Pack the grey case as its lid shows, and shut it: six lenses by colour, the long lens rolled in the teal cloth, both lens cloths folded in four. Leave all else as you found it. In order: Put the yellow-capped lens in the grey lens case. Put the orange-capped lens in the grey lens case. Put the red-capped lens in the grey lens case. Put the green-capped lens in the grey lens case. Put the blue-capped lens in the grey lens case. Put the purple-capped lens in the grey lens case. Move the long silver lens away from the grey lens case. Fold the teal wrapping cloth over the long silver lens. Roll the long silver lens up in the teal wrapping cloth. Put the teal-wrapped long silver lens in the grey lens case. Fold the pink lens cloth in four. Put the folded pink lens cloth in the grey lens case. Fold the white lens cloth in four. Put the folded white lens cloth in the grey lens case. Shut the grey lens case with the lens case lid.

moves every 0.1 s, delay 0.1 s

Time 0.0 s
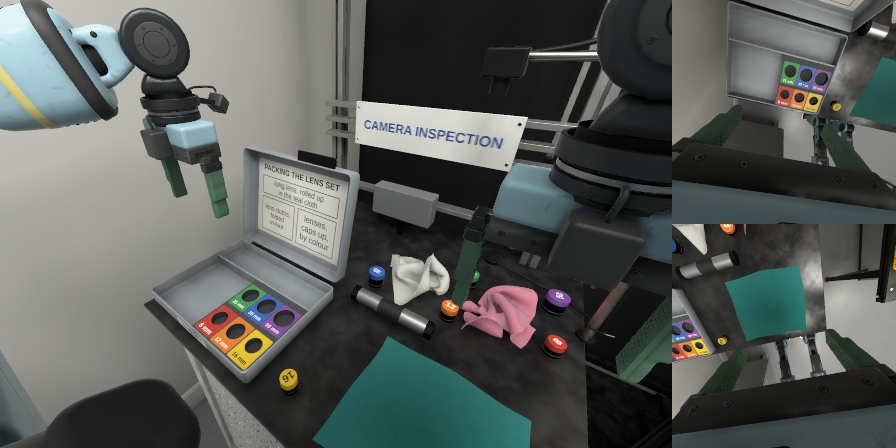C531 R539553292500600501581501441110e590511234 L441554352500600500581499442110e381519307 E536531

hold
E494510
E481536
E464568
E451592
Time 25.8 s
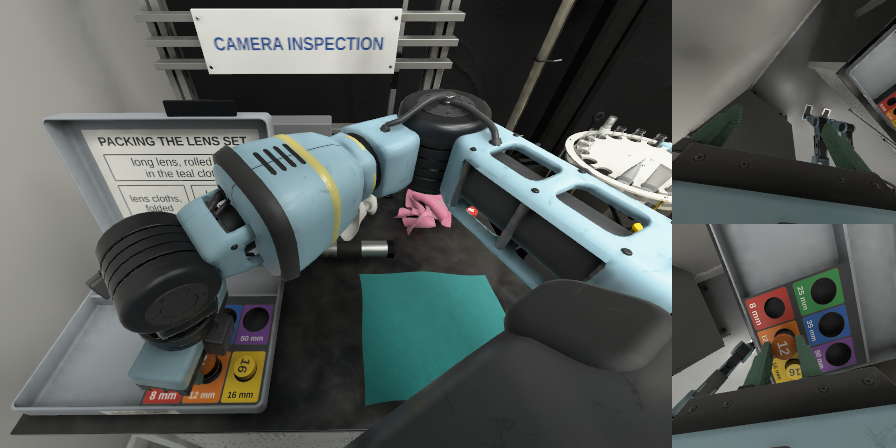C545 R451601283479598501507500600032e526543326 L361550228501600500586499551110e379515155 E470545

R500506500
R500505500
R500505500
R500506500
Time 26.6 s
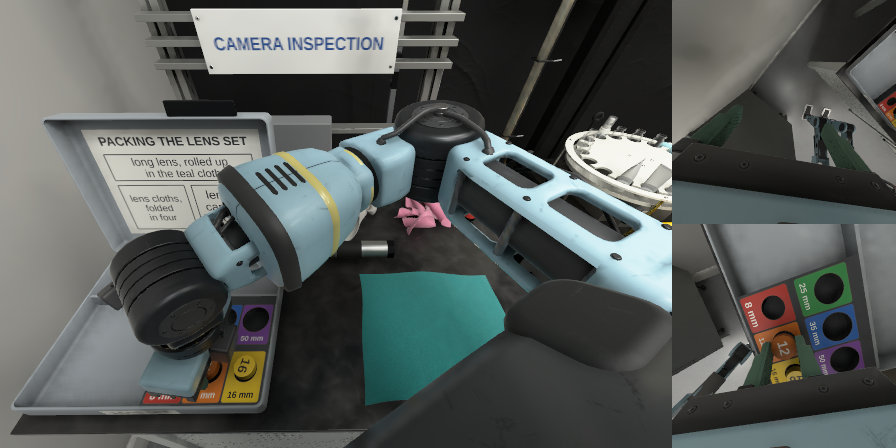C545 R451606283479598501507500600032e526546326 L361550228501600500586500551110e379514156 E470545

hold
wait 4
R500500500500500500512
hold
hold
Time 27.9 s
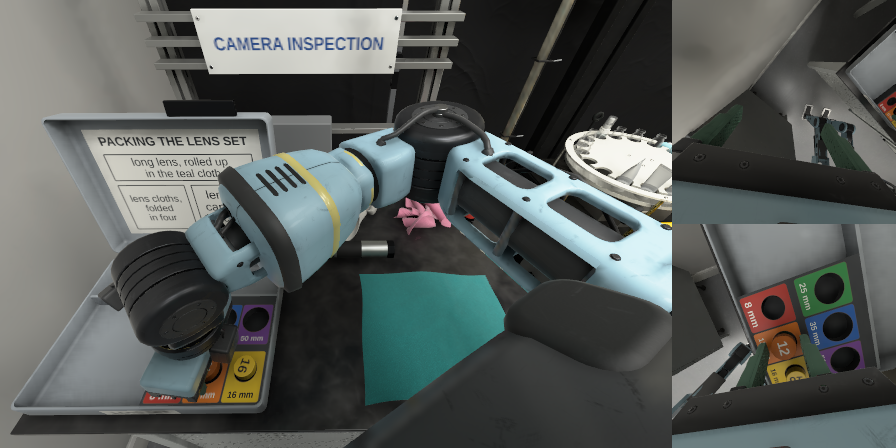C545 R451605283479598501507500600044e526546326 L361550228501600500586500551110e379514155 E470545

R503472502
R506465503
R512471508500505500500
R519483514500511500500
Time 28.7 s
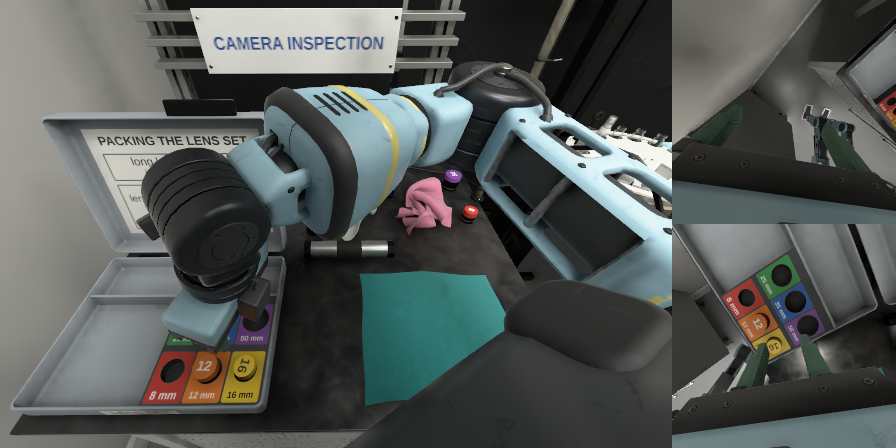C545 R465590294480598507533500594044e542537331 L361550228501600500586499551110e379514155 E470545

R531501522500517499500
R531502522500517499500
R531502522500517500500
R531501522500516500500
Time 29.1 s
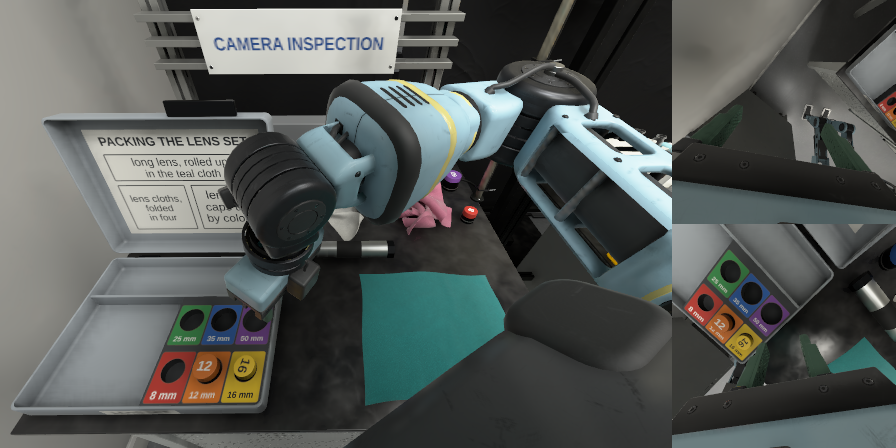C545 R478591304482598511556500583044e557538333 L361550228501600500586499551110e379515155 E470545

R532501522500516500500
R531501522500517500503e536498497
R531501522500517499500
R531501522500517499500
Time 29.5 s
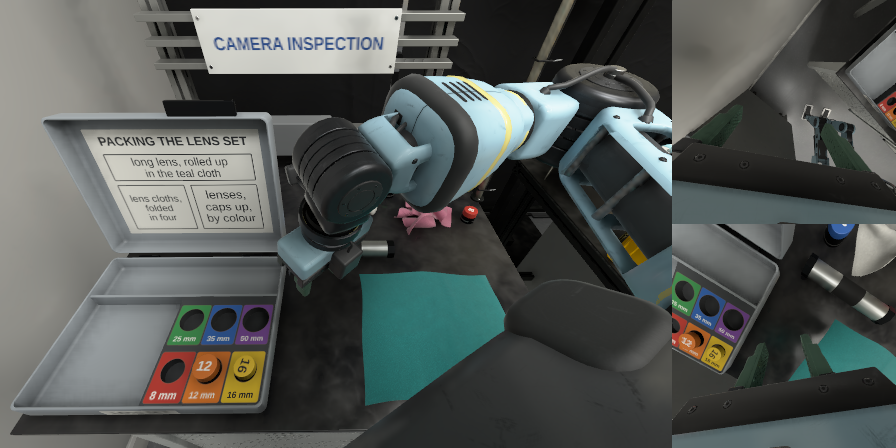C545 R492591313486598515575500566047e572538332 L361550228501600500586499551110e379514155 E470545

R531501522500517500500
R531501522500517500500
R531502522500516500500
R531502522500516500500
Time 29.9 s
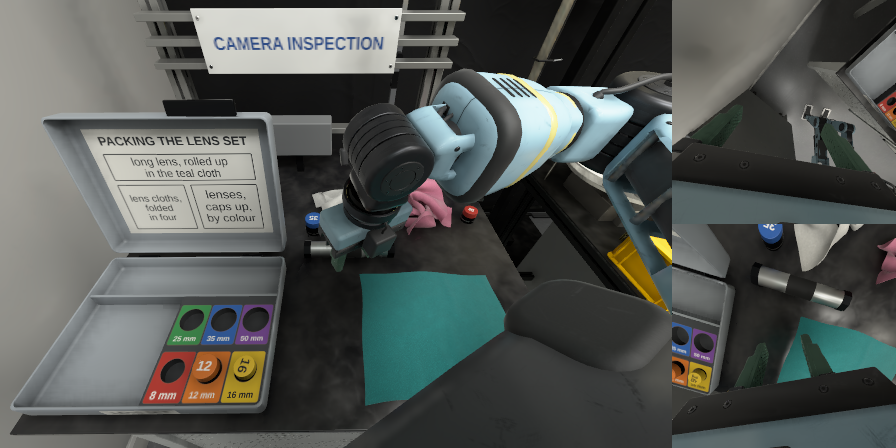C545 R506592323490598518589501545047e587540328 L361550228501600500586499551110e379514155 E470545

R531501522500517499500e530499488
R531501521500517499500
R531501521500517500500
R532502522500517500500
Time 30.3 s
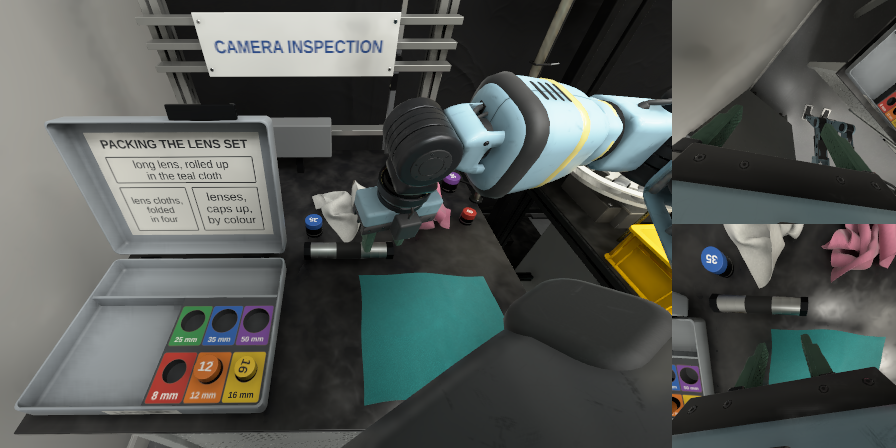C545 R519594333495598520598501521047e599542323 L361551228501600500586499551110e378515156 E470545

R531501522500517500500
R531501521500517500500
R531501522500517500500
R531501522500517499500
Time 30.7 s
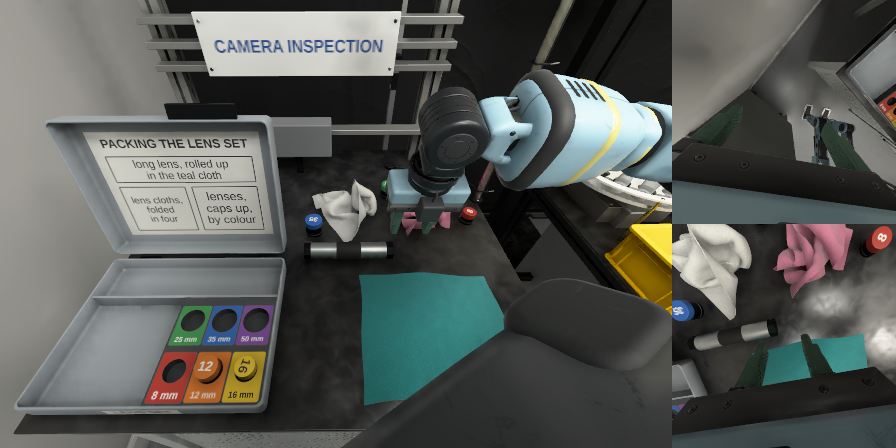C545 R533595343500598520600501496047e609543317 L361551228501600500586499551110e378515156 E470545

R531501521500516499500
R531501521501516500500
R531501522501517500500
R531501522500517500500
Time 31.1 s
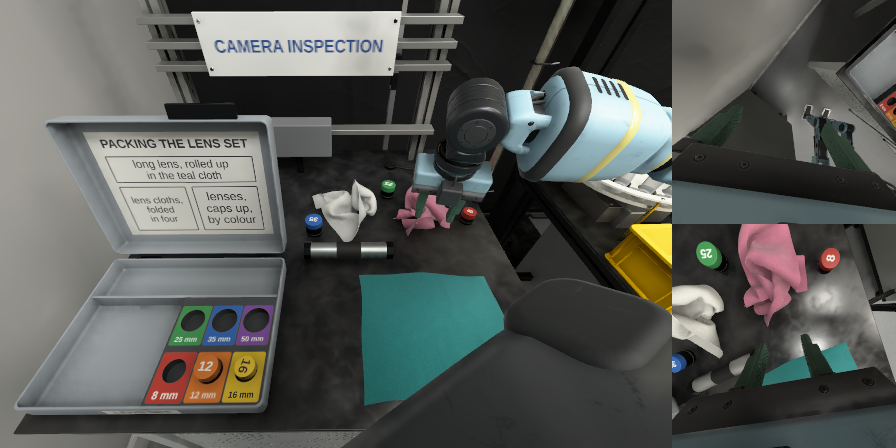C545 R547595352506598520596500471047e615544312 L361551228501600500586499551110e378515156 E470545

R531501521500517500500
R531501521500517500503
R531501521500517500500
R531501521500516499500
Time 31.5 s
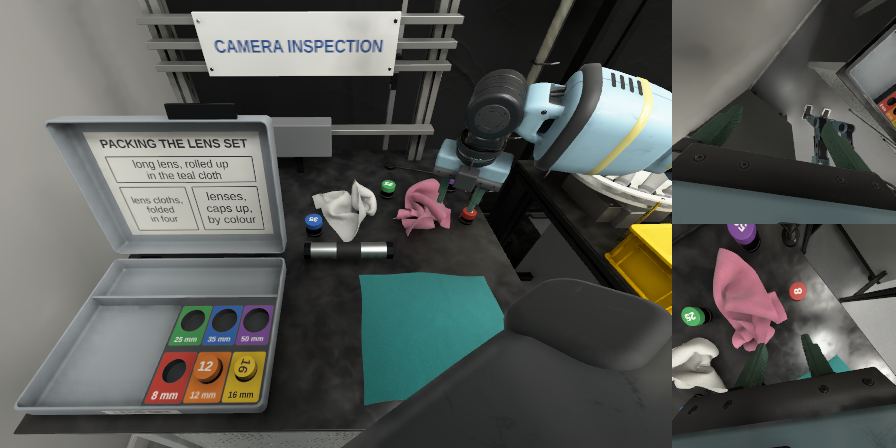C545 R560596362510598517585500447050e618544308 L361551228501600500586499551110e378515156 E470545

R528501519500515499500
R523501516500513500500
R517501512500509500500
R510500507501505500500
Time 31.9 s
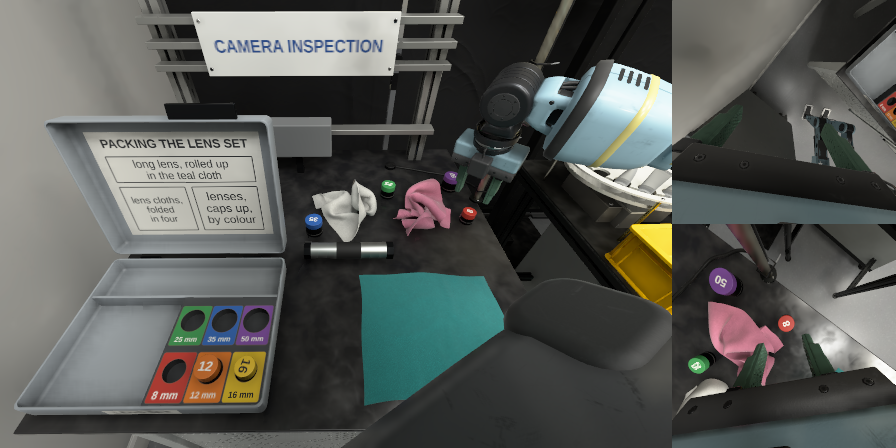C545 R571596369514598514574500432050e619545308 L361551228501600500586499551110e378515156 E470545

R505500503
R501500501500501500500
R500500500
hold
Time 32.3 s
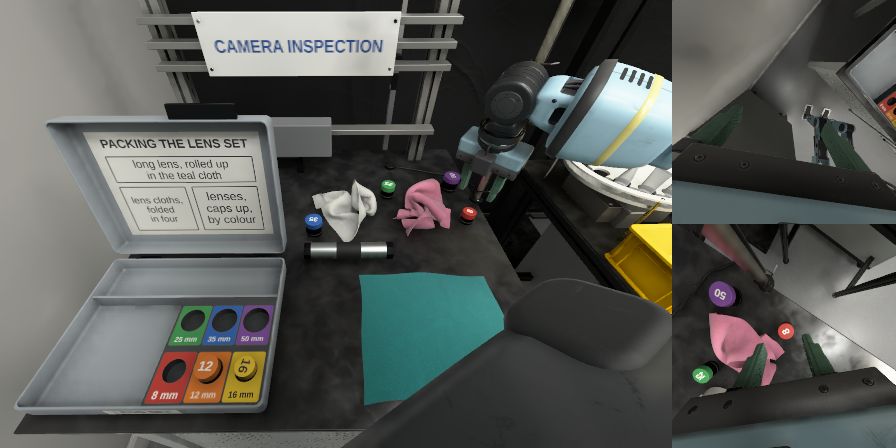C545 R572596370514598514572500431050e619545307 L361551228501600500586500551110e379515156 E470545

hold
hold
R499500500
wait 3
R500503500
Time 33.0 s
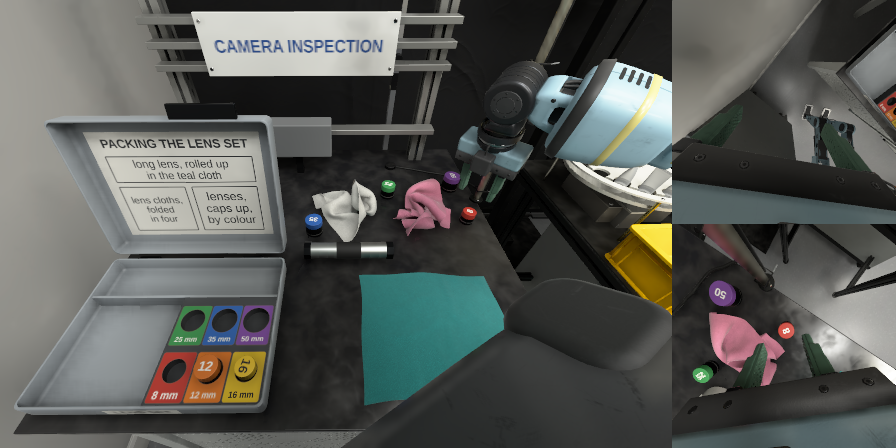C545 R572596370514598515572500431050e619545308 L361551228501600500586500551110e379515156 E470545

R501507501500500500497
R503514501
R504519502
R504523502501500499500
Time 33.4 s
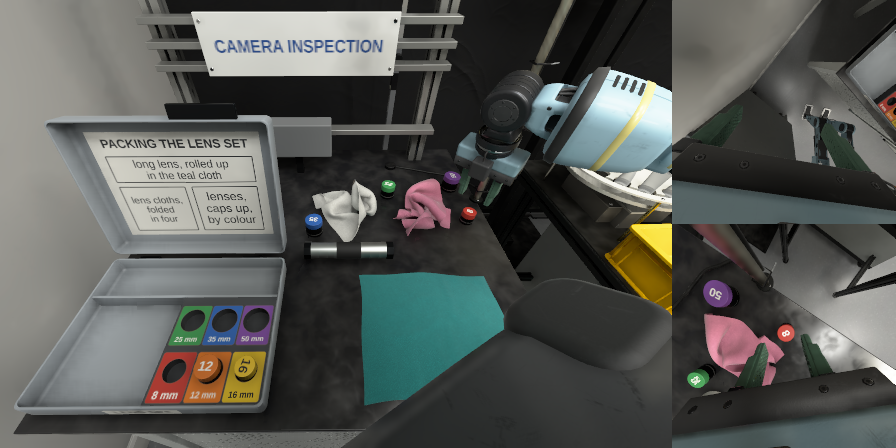C545 R573601370514598514572500431047e620546307 L361551228501600500586500551110e379515156 E470545

R503523502
R502521501
R501518501500501500500
R500514500
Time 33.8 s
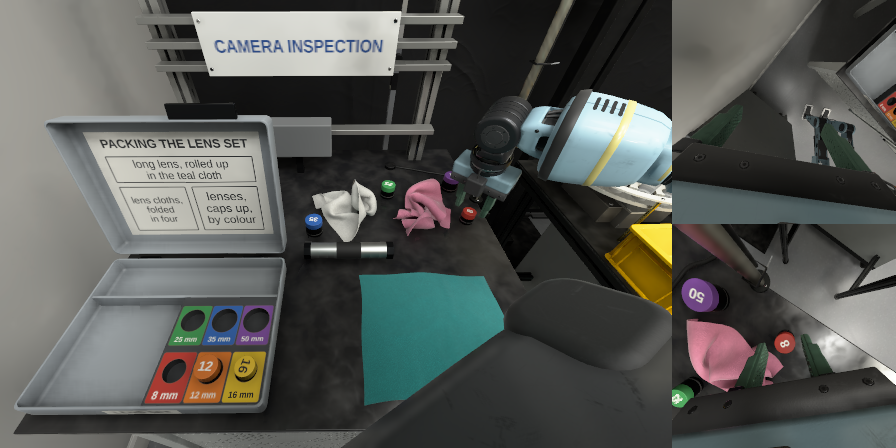C545 R574611371515598515572500430047e619547308 L361551228501600500586500551110e378515156 E470545

R500508500
R500503500
hold
hold
R500500500500500500495
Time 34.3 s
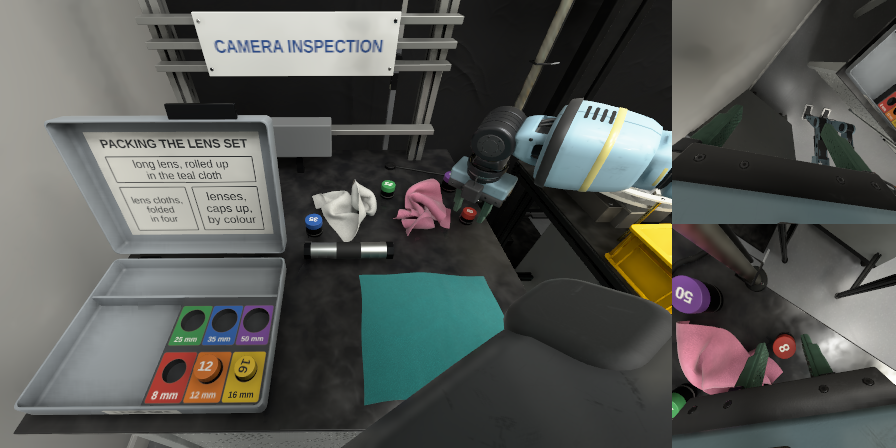C545 R574613371515598515572500430047e619548308 L361551228501600500586499551110e379515156 E470545

hold
R500500500500500500495
hold
R500500500500500500495
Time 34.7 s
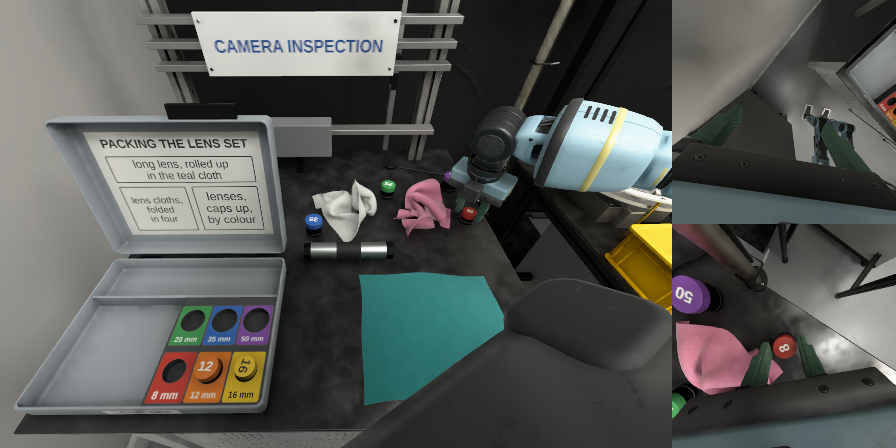C545 R574613371515598515572500430037e619548308 L361551228501600500586500551110e379515156 E470545

hold
R500500500500500500495
hold
R500500500500500500495
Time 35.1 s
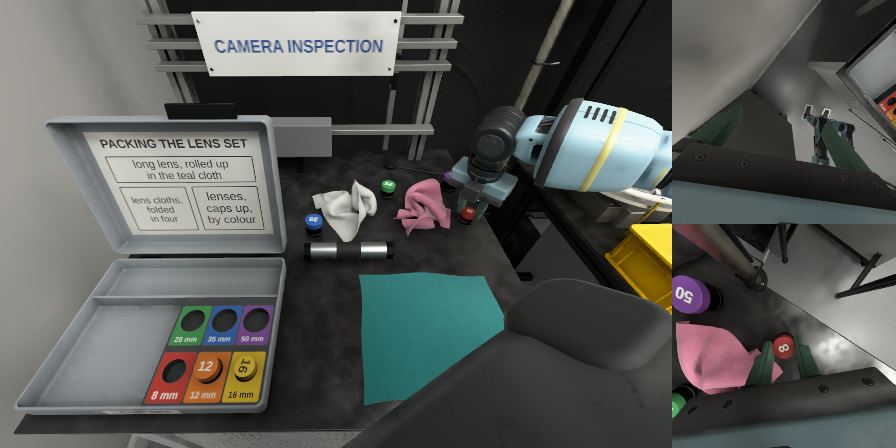C545 R574613371515598515572500430029e619548308 L361551228501600500586500551110e379515156 E470545

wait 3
R500494500
R500485500
R500473500
R498464498500499500500
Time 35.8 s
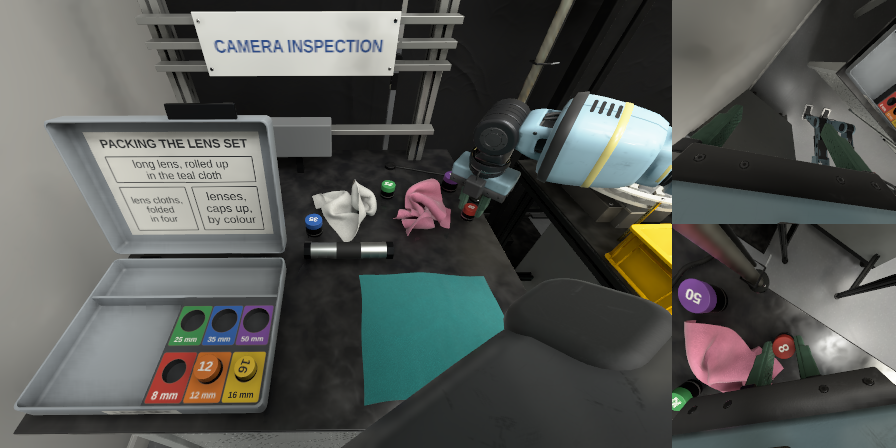C545 R573607371515598515572500430029e619547307 L361551228501600500586500551110e378515156 E470545

R490464493500496500500
R481471488500492500500
R471483482500488500500
R464494478499485500500
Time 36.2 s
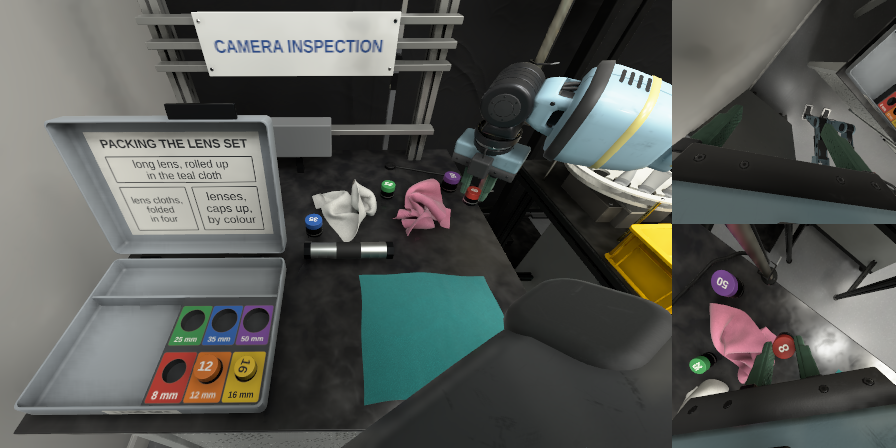C545 R566594366513598517579500439029e619545308 L361551228501600500586500551110e378515156 E470545

R461499476499484500500e491497510
R461500475500485500500
R461499476500485500500
R461500476500484500500
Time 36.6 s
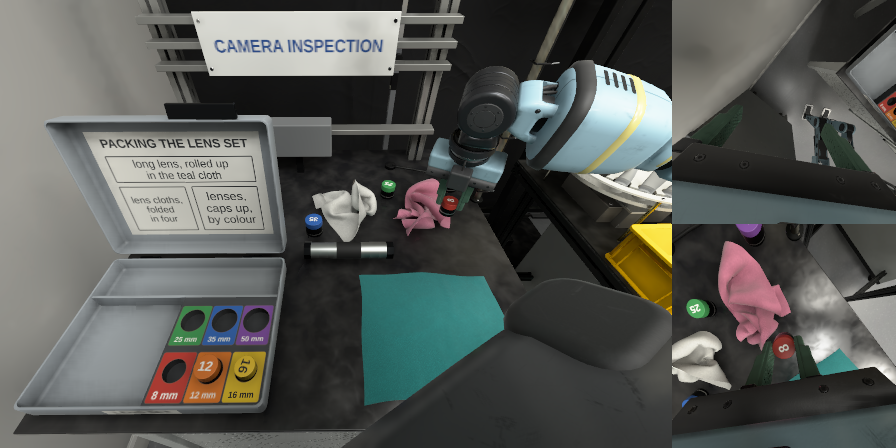C545 R549594355509598519591500459029e614545312 L361551228501600500586500551110e379515156 E470545

R461500476500484500500
R462500475500485500500
R462499475499485500500e479498516
R461499476499484500500e475497517
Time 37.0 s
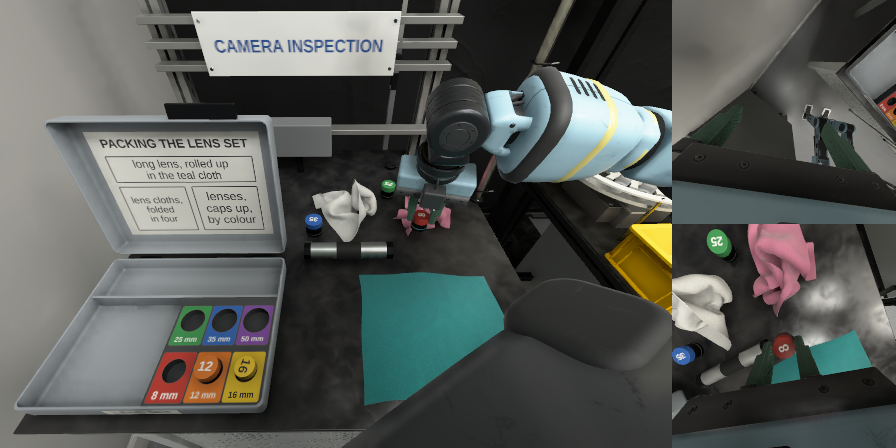C545 R532594344504598521598500481029e606545319 L361551228500600500586500551110e378515156 E470545

R460499476500484500500e471498518
R461500476500485500500
R461500475500485500500
R461499476500484501500
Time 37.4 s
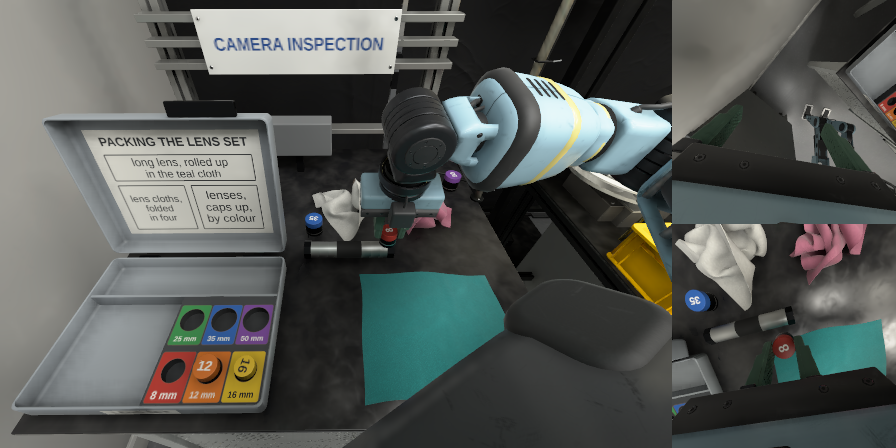C545 R515593333500598521600499504029e592544326 L361550228501600500586500551110e379515156 E470545

R461500476500484501500
R461500475500485500500
R461500475500485500500e459496510
R461499476499484500500
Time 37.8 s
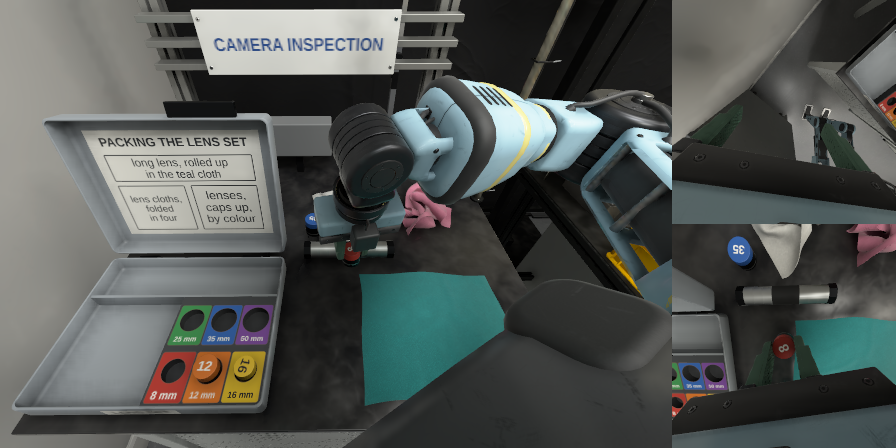C545 R498593322495598521596500527029e575544332 L361550228501600500586500551110e379515156 E470545

R461499476499484500500
R462500475500485500500
R461499475500485501500
R461499476500484501500e459499499
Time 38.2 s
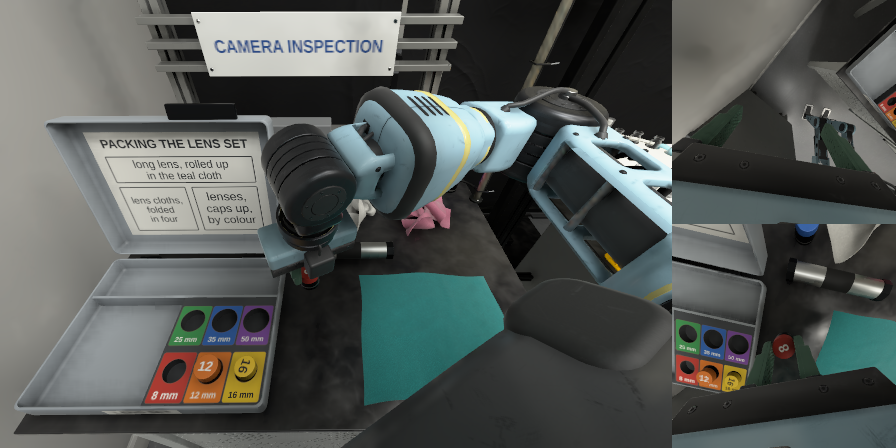C545 R481593311490598518587500549029e557544333 L361551228501600500586500551110e379515156 E470545

R461500476500484500500e459497497
R461500475500485500500e457498494
R461499475500485501500e460499492
R461499475500484501500e461499490
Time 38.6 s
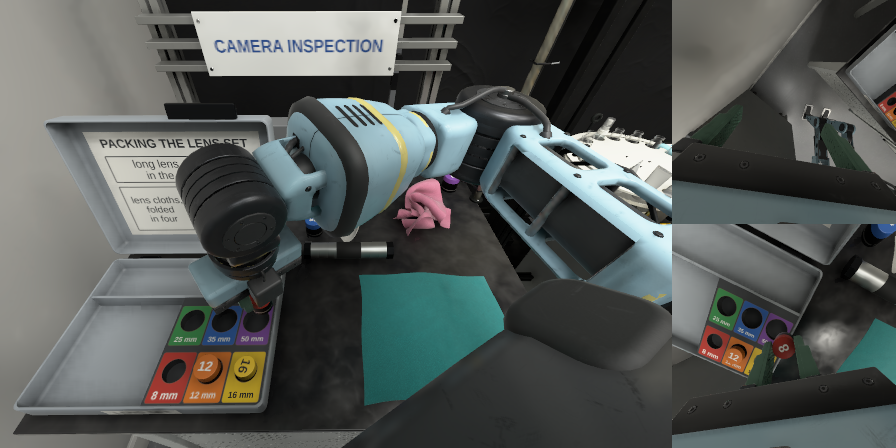C545 R464593300486598515574500568029e538544331 L361551228501600500586500551110e379515156 E470545

R461499475500484500500e461499488
R461500475500484500500e463500487
R462500475500484501500e465500485
R464502476500485501500e469501485
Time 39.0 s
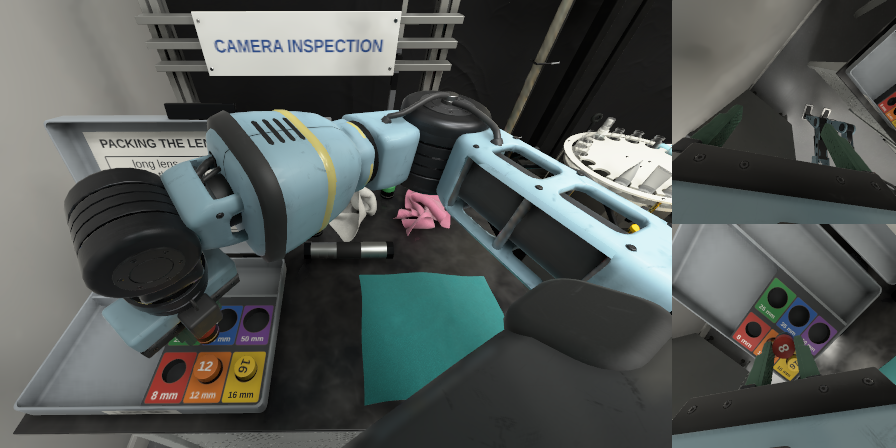C545 R447593289483598511555500583029e522543324 L361551228501600500586500551110e379515156 E470545

R472509482500489500500
R482516489500494500500
R491516495500497501500
R498512498
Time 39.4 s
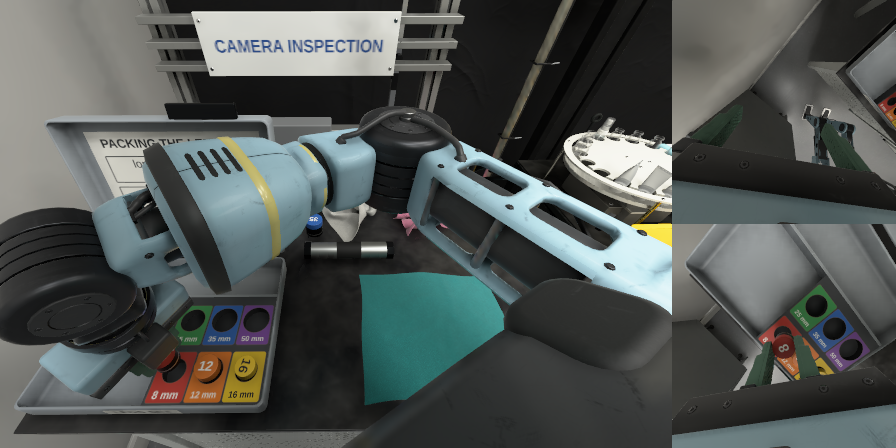C545 R438598283481598510545500589029e514546320 L361551228501600500586500551110e379515156 E470545

R501507500
hold
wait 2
R499500500
R499502500
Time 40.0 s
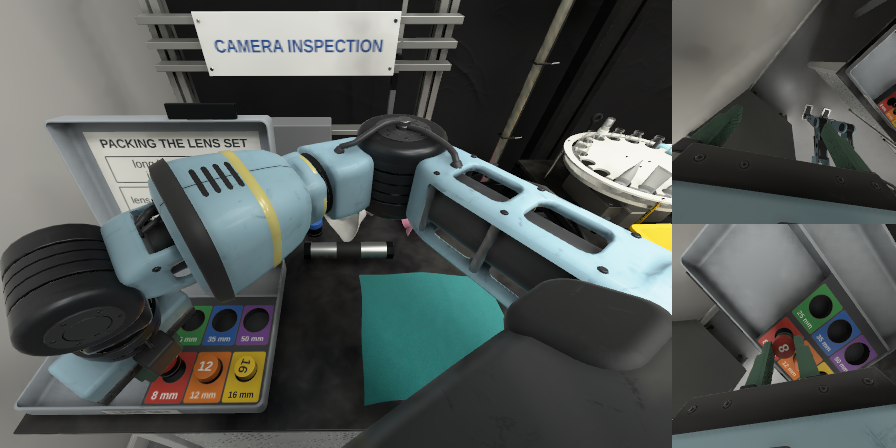C545 R438600283481598510545500589029e514547320 L361551228501600500586499551110e379515156 E470545

R499504500
R499505501
R498505501
R498505501
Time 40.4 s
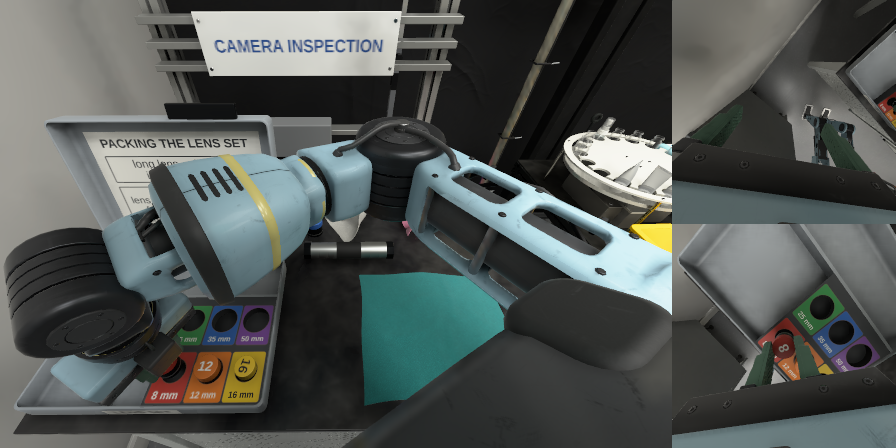C545 R438602283481598509545500589029e514548320 L361551228501600500586499551110e379515156 E470545

R499506500
R500506500
R501506500
R501505500
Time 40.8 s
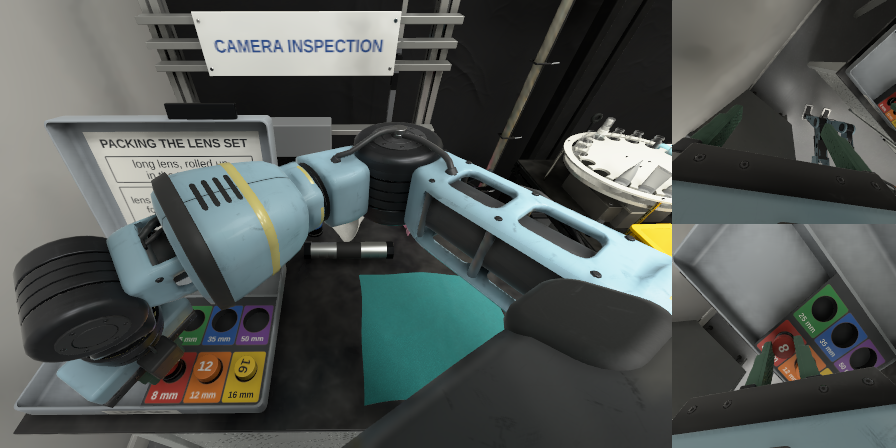C545 R437604284481598510545500589029e514550320 L361551228501600500586499551110e379515156 E470545

R500506500
R500506500
R500505500
R500505500
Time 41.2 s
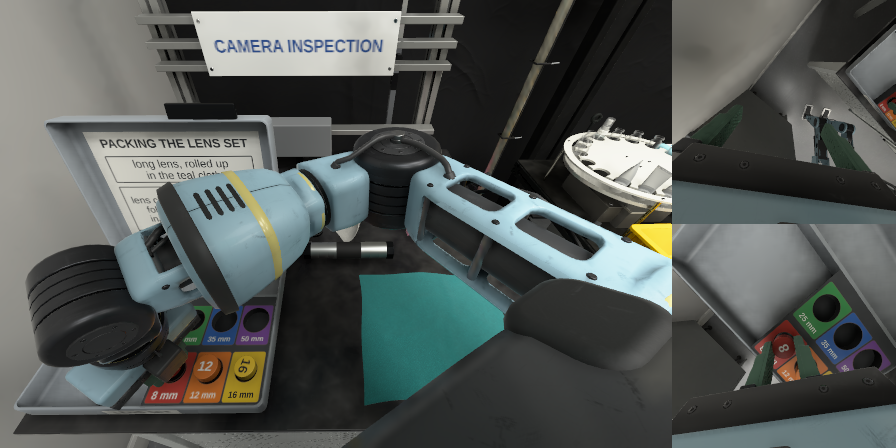C545 R438607283481598510545500589029e514551320 L361551228501600500586499551110e379515156 E470545

R500506500
R500505500
R500500500
hold
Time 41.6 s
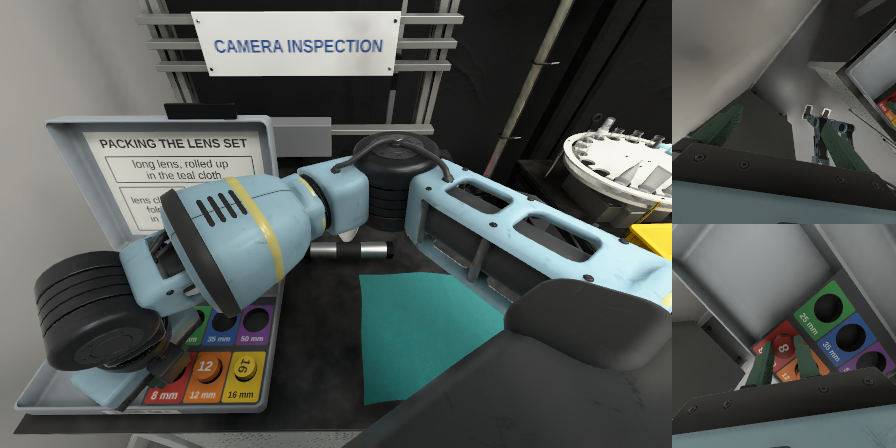C545 R438608284481598510545500589029e514552319 L361551228501600500586500551110e379515156 E470545

hold
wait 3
R500500500500500500513
hold
hold
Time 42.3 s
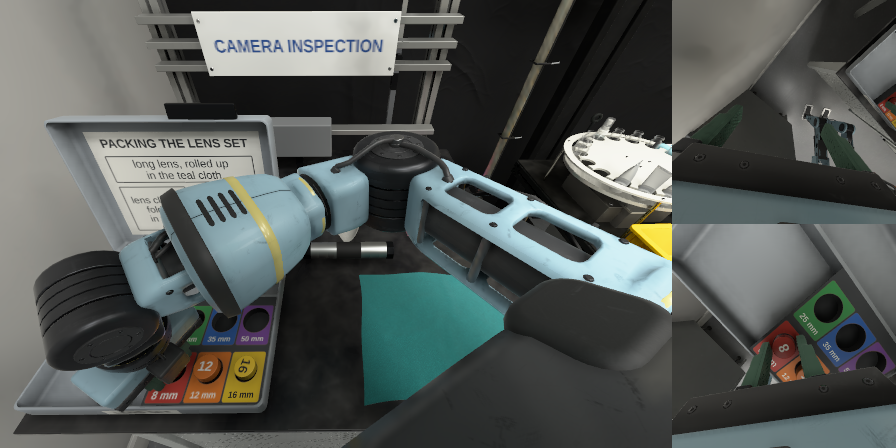C545 R438608284481598510545500589042e514552319 L361551228501600500586500551110e379515156 E470545

hold
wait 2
R500493500
R501484500
R504472503
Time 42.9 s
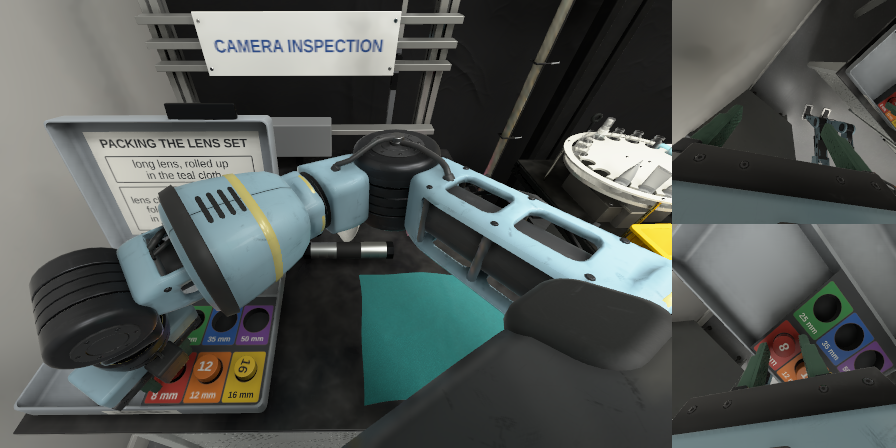C545 R438605283481598510545500589042e514551320 L361551228501600500586499551110e379515156 E470545

R509465507
R521472516500503500500
R533485525500505500500e535490518
R540495529500506500500
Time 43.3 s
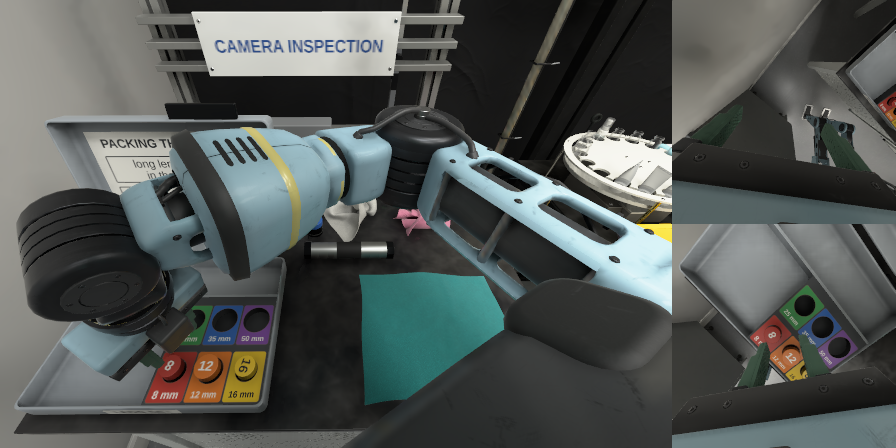C545 R446594290481598510548500587042e523545325 L361551228501600500586499551110e379515156 E470545

R541498530500506500500
R541501529500505500500
R541501529500505500500
R541501530500506500500e548499508
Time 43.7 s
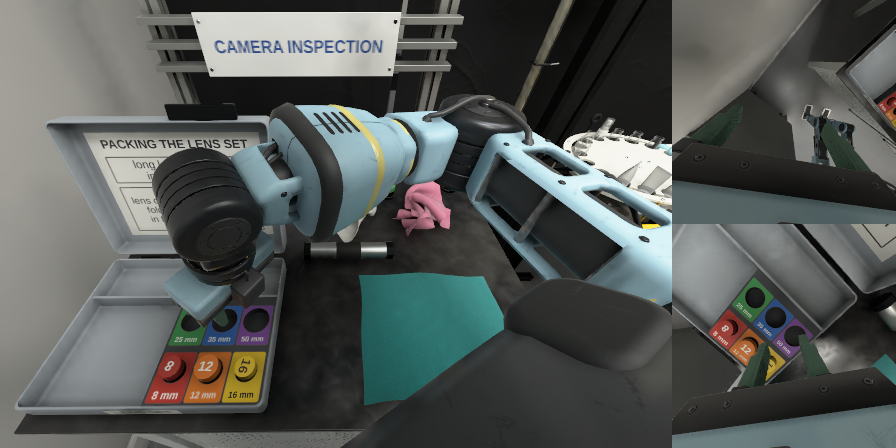C545 R464594304481597512555500583042e543546332 L361551228501600500586499551110e378515156 E470545

R541500530500506500500
R540500530500505500500
R540501529500505500500
R540501530501506500500
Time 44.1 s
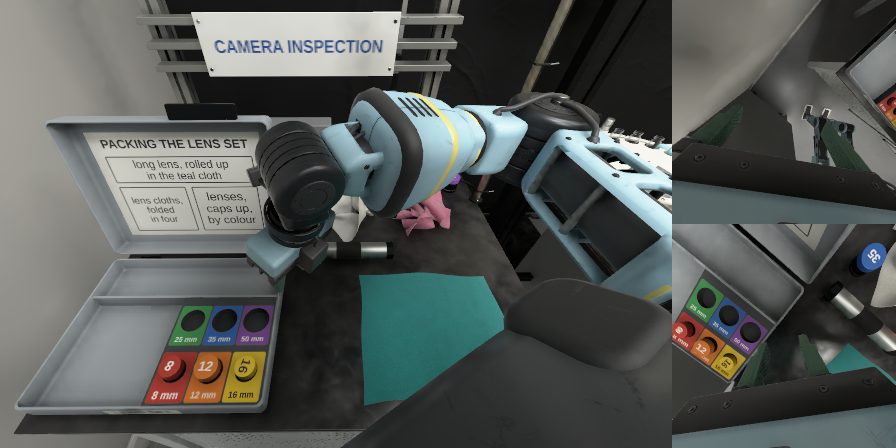C545 R482594317482597514562501578042e565546333 L361551228501600500586499551110e378515156 E470545

R540500530501506500500
R539500531500505500500e545497490
R537501533500505500500
R533501537500507500500
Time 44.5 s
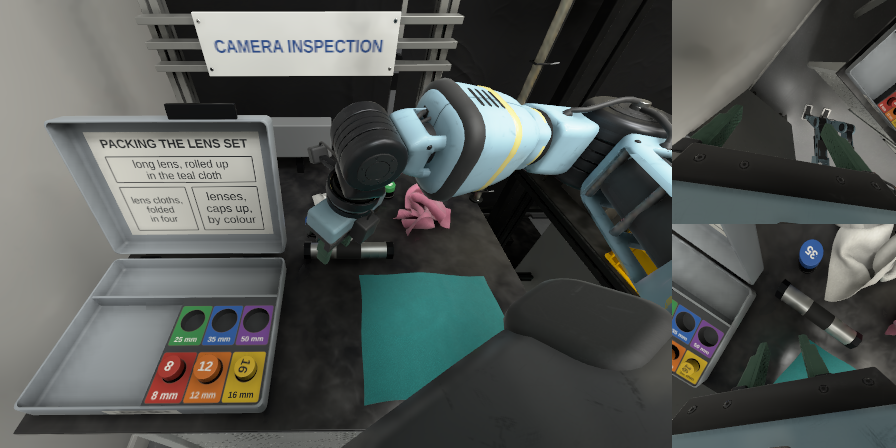C545 R499594331482597516568500573042e585546329 L361551228501600500586499551110e378515156 E470545

R529501540500508500503
R525501544501508500500
R522502545501508500503
R520502546500508500500e509498496
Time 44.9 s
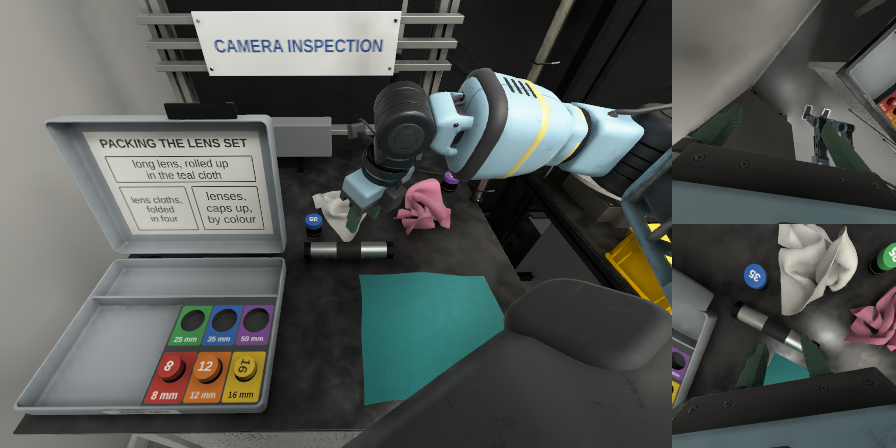C545 R510594349484597518576500564048e594547325 L361551228501600500586499551110e379515156 E470545

R520501547501508500500e506497497
R520501547501508500500
R520501547501508501504
R520502546501508500500
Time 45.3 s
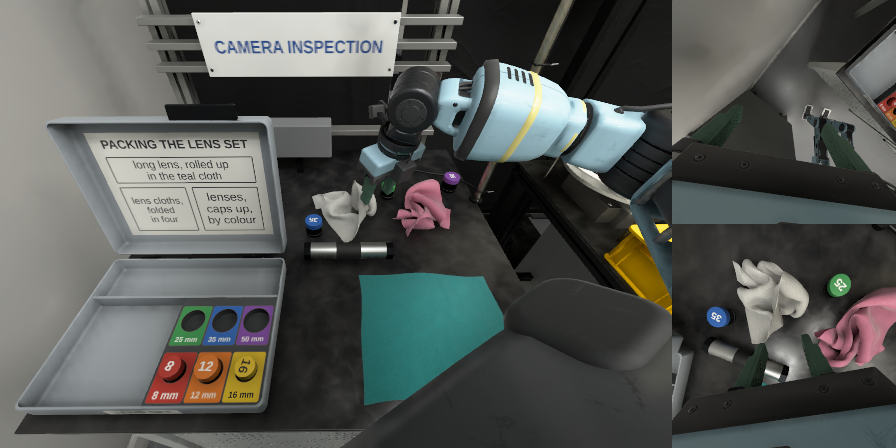C545 R519596370486597520584500555052e596547325 L361551228501600500586500551110e378515156 E470545

R519501545501508500500
R517501541501507500500
R515501536501506500500
R511500526501504500500
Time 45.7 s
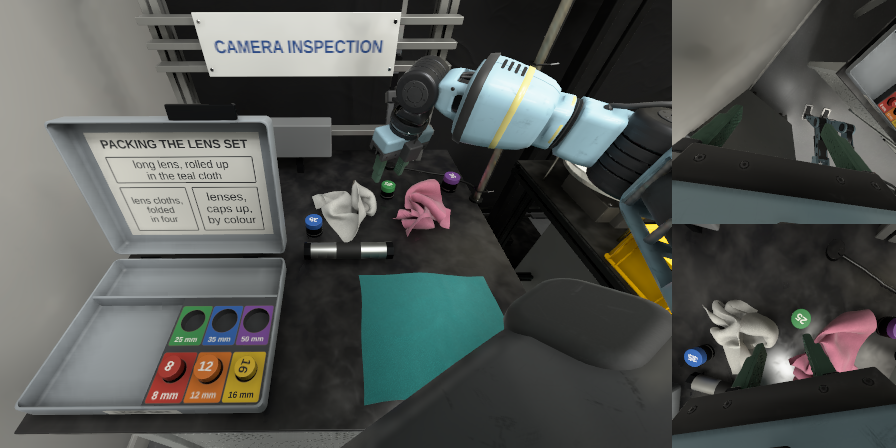C545 R527596388489597522589500546052e592548326 L361551228501600500586500551110e378515156 E470545

R506500515501502500503
R503500507
R501500502500501500500
Re499496501
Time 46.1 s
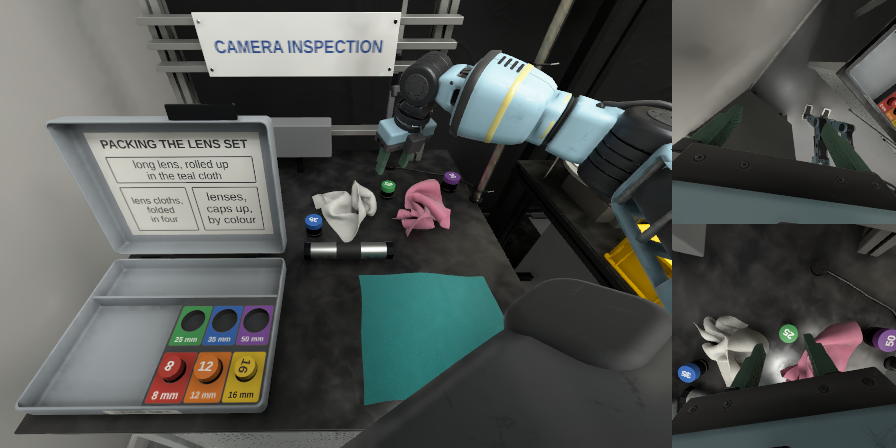C545 R529596392489597523590500544055e591548327 L361551228501600500586500551110e378515156 E470545

hold
hold
hold
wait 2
R500503501
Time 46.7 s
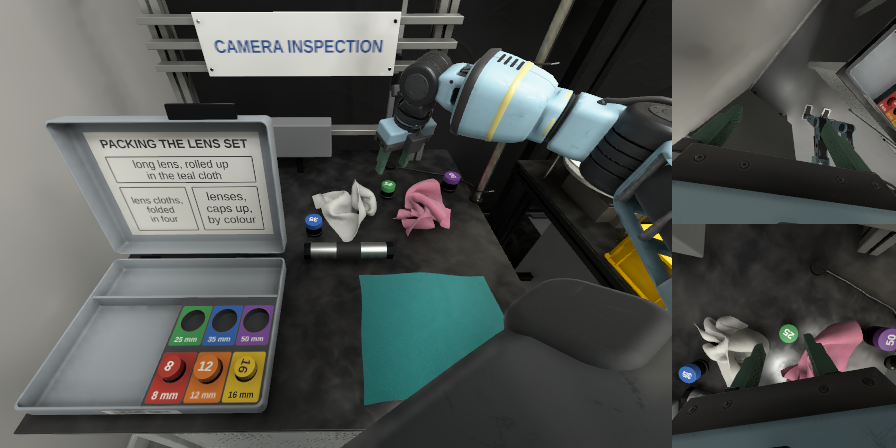C545 R528596392489597523590500543055e591547327 L361551228501600500586500551110e378515156 E470545

R501507501500500500497
R502513502
R502518504501500501500
R502521504
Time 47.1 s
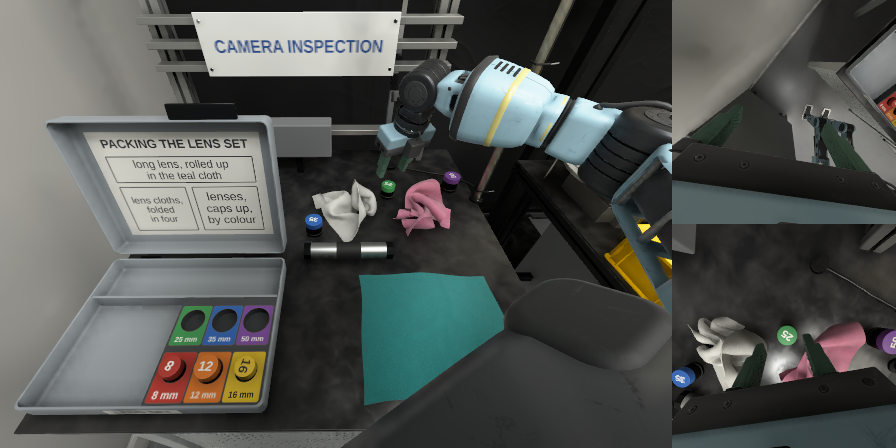C545 R529601393489597523590500544052e591549327 L361551228501600500586500551110e379515156 E470545

R502521503
R501519502
R500517501
R500512500
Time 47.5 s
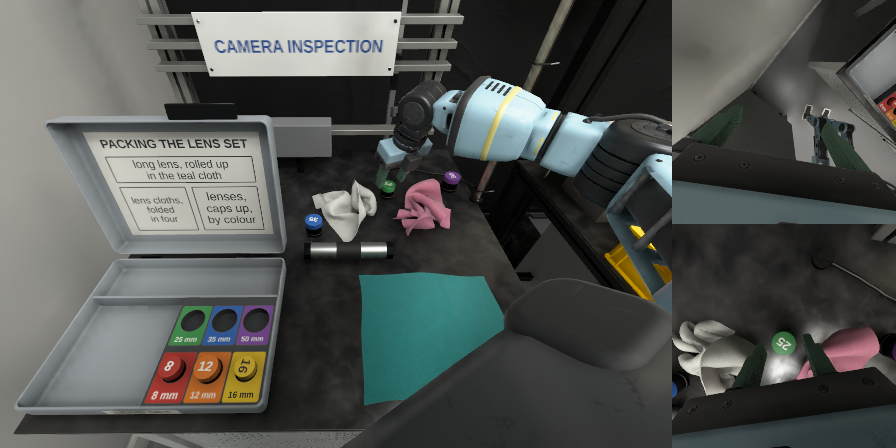C545 R530610394489597523590500544052e591552327 L361551228501600500586500551110e378515156 E470545

R500507500
R500503500
hold
hold
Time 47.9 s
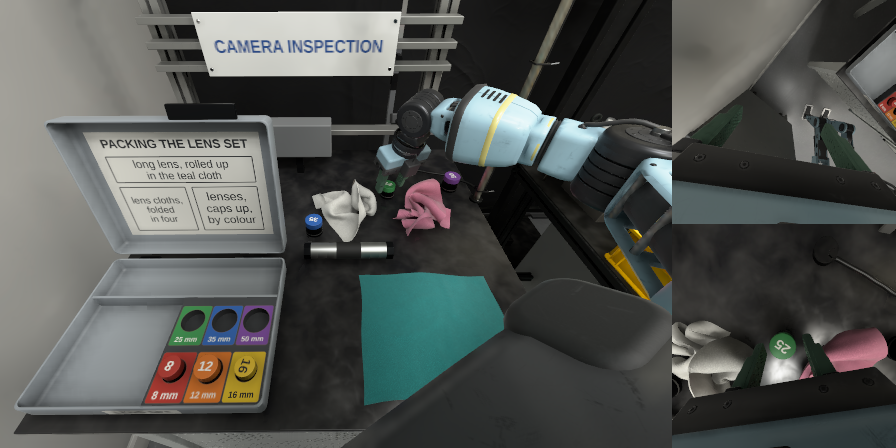C545 R530612394488596524590500544052e591553327 L361551228501600500586499551110e378515156 E470545

R500500500500500500495
hold
R500500500500500500495
R500500500500500500495
hold
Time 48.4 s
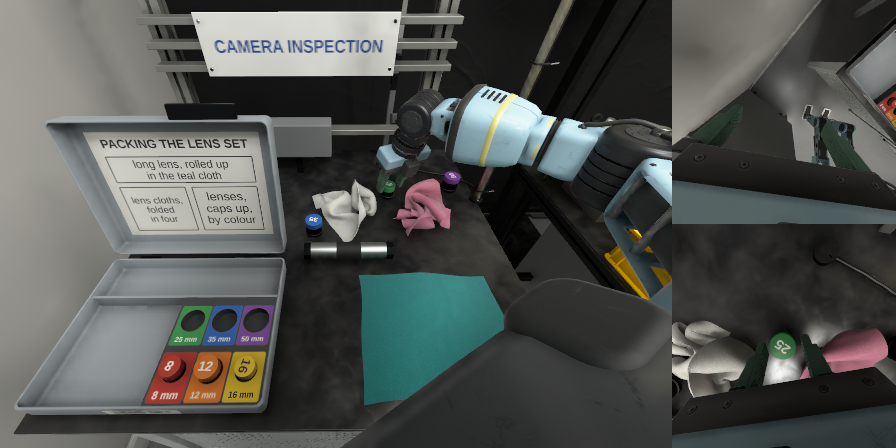C545 R530612394488596524590500544042e591553327 L361551228501600500586500551110e378515156 E470545

R500500500500500500495
hold
R500500500500500500495
hold
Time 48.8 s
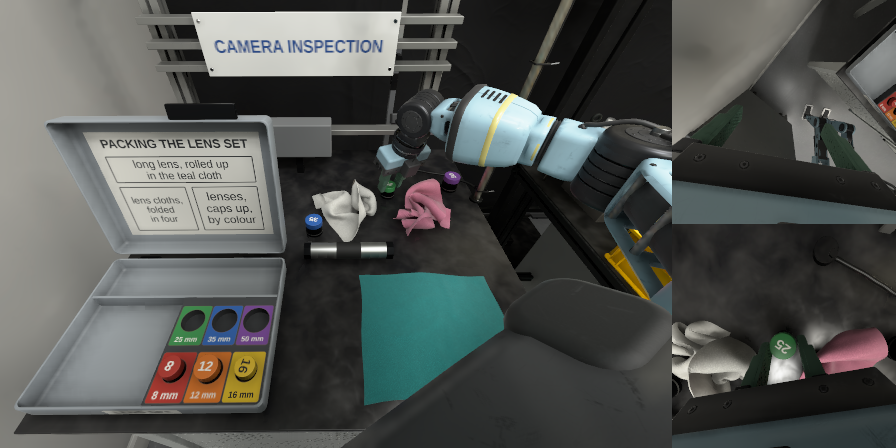C545 R530612394489596524590500544034e591553327 L361551228501600500586500551110e378515156 E470545

R500500500500500500495
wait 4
R500494500
R500486500
R499474498
R499466494500499500500e503486500
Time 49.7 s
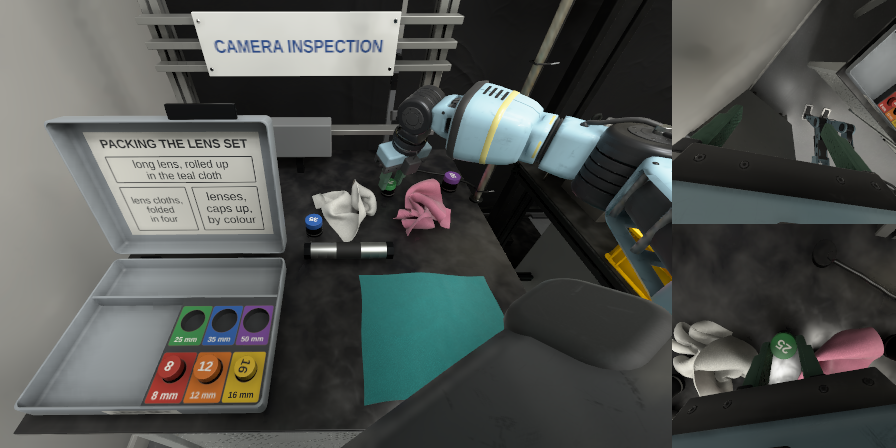C545 R530608394488596524590500544034e591551326 L361551228501600500586500551110e378515156 E470545

R496469482500496500500e509487497
R494479469500494500500e516491493
R492489460499493499500
R491494457499492500500
